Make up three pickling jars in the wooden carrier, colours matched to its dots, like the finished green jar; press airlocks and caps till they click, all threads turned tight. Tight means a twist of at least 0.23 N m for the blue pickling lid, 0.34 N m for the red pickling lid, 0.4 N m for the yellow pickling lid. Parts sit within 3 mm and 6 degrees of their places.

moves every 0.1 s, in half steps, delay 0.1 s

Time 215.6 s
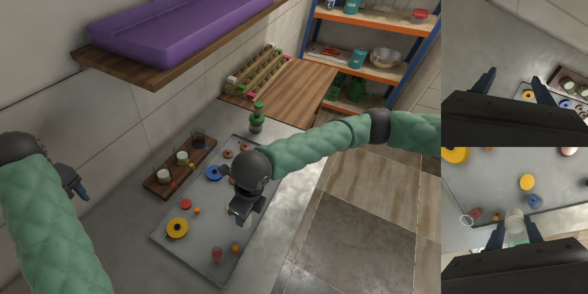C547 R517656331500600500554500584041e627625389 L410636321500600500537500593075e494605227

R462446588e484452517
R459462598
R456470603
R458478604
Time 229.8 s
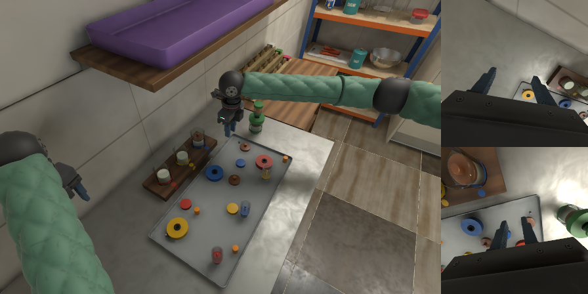C547 R513663420500600501554500584028e637606402 L410636321500600500537500593075e494605227

R571540494
R545534494
R520522497498500499503
R508512497
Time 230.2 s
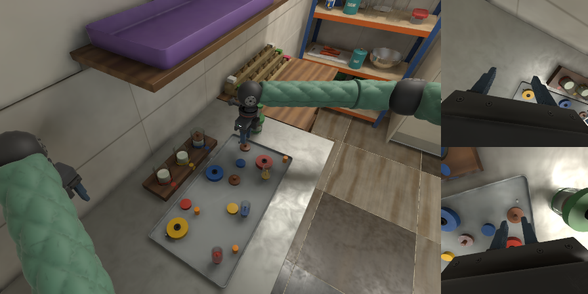C547 R526671420500600500554500584028e652609405 L410636321500600500537500593075e494605227

hold
hold
R501494498
hold
hold
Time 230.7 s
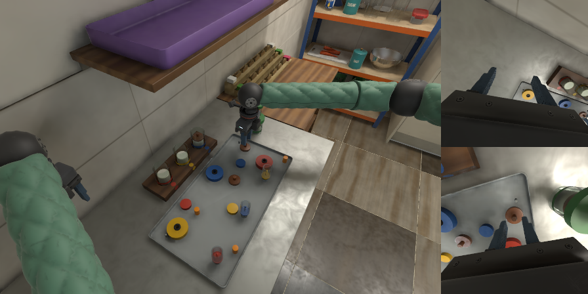C547 R526673420500600500554500584031e653610405 L410636321500600500537500593075e494605227

hold
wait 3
R501508496
R499522497503498499500
R499530497
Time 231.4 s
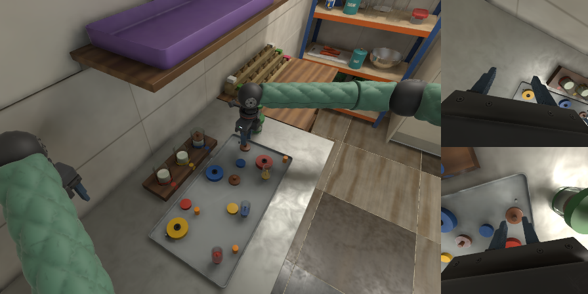C547 R526673420500600500554500584031e653610405 L410636321500600500537500593075e494605227

R499528497
R501516496
hold
hold
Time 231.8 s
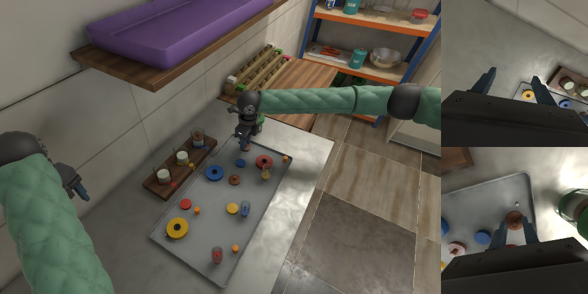C547 R526680420501600501553499585031e652613404 L410636321500600500537500593075e494605227

R501494498500500500478
hold
hold
hold
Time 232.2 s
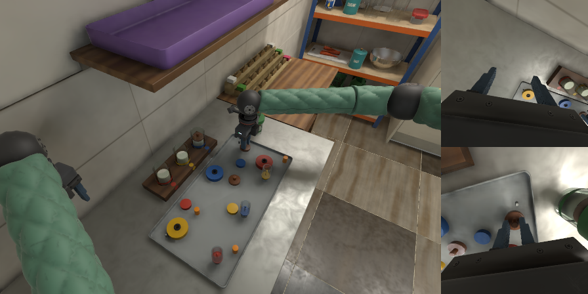C547 R526679420501600501553499585013e652613404 L410636321500600500537500593075e494605227

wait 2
R499486497500500500497
R495474496500500500497
R477458488500500500497
R456448480
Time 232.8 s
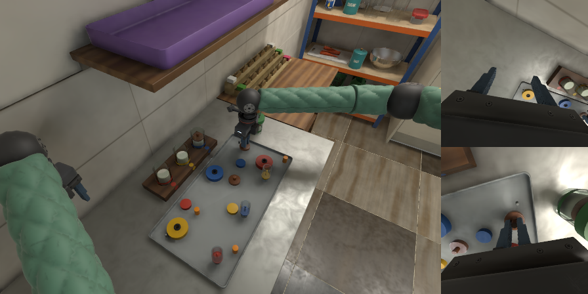C547 R525677420501600500553499585012e652612404 L410636321500600500537500593075e494605227

R435444474500500500497e416486484
R421444472e403482478
R416450468
R414452468
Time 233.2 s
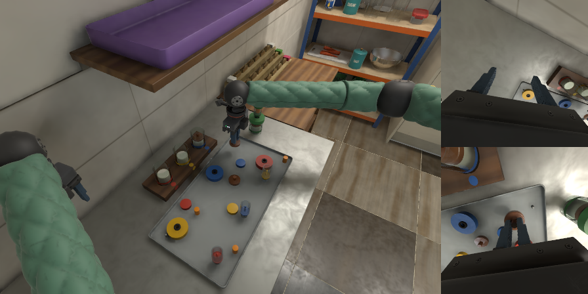C547 R512666415501600500553500585012e639608402 L410636321500600500537500593075e494605227

R412454467
R410456466
R410462466
R410464466
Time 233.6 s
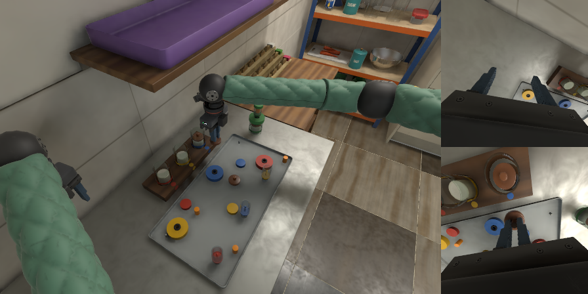C547 R493658409501600500553500585012e620605396 L410636321500600500537500593075e494605227

R408470465e383470436
R410474466
R418482467
R436494472
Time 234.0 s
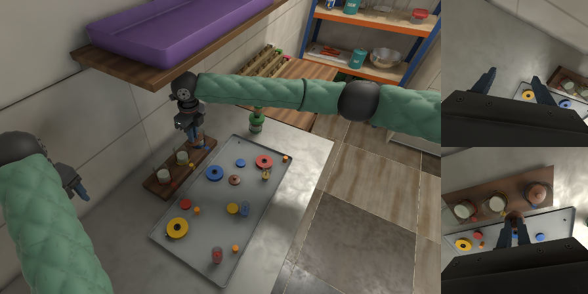C547 R473652402501600500553500585012e600599386 L410636321500600500537500593075e494605227

R463504485
R486510492
R501508498
hold
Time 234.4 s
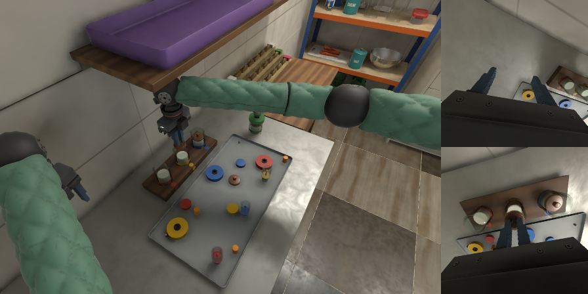C547 R463653398501600500553499585012e590597378 L410636321500600500538500593075e494606227

hold
R501496498
hold
hold
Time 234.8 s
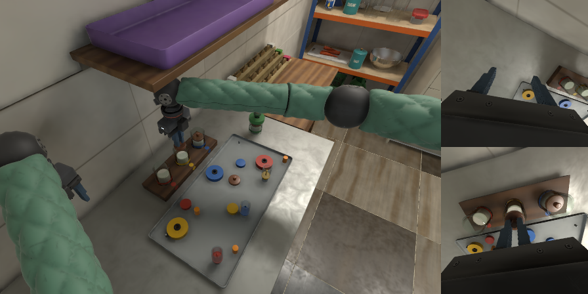C547 R463653398501600500553499585012e590598378 L410636321500600500537500593075e494606226

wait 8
R503496497
hold
R504496500
hold
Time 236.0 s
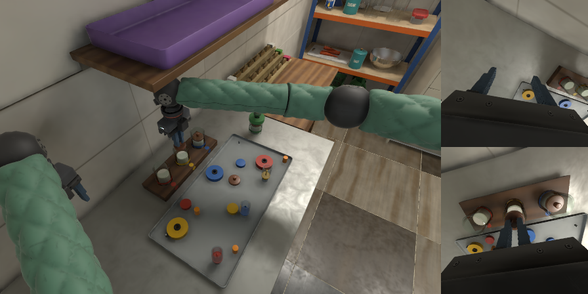C547 R463653398501600500553499585012e590598378 L410636321500600500537500593075e494606227

hold
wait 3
R501502496
R501510496
R501522496
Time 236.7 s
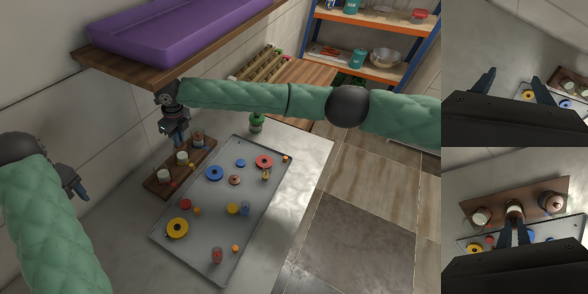C547 R464654398501600500553499585012e590598378 L410636321500600500537500593075e494606227

R501528498
R501530498
R503530499
R503526497
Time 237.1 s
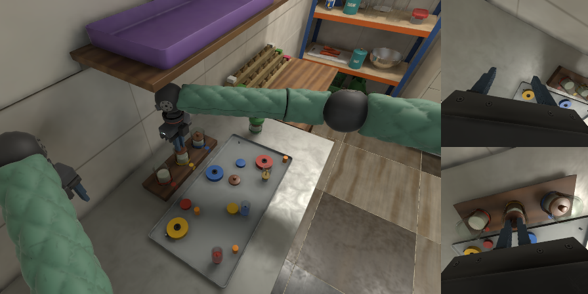C547 R463660398501600500553500585012e590600376 L410636321500600500537500593075e494606227

R503518497
R503508497
R503500499
hold
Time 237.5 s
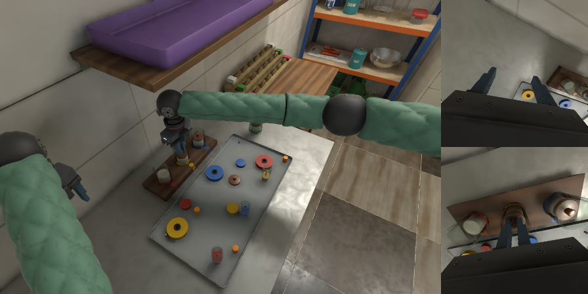C547 R464665398501600500553499585012e590603376 L410636321500600500537500593075e494606227

hold
R501496498500500500506
hold
hold
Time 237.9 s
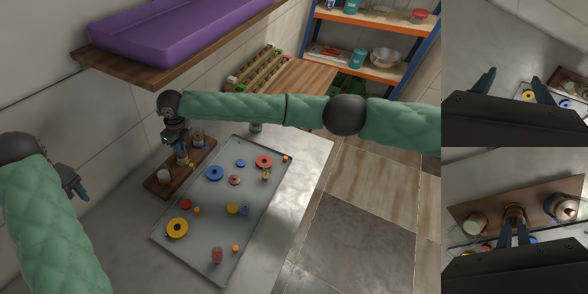C547 R463665398501600500553499585012e589603375 L410636321500600500537500593075e494606227

hold
hold
hold
R503490497
R503480497
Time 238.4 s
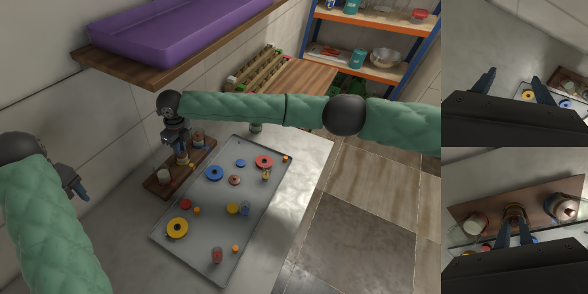C547 R463665398501600500553499585018e589603375 L410636321500600500537500593075e494606227

R503466499e473478483
R503450499
R511446494
R529462486
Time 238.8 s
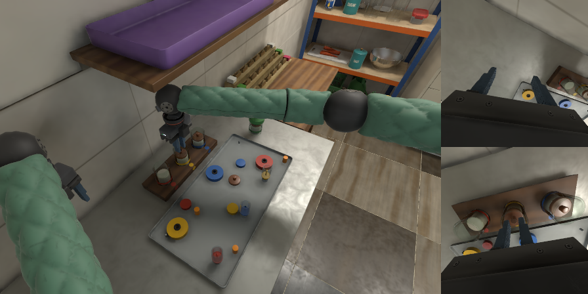C547 R464659398501600500553499585018e590599377 L410636321500600500537500593075e494606227

R552482478500500500503
R575498470
R588512464499500502506e568536536
R593520462e571536533
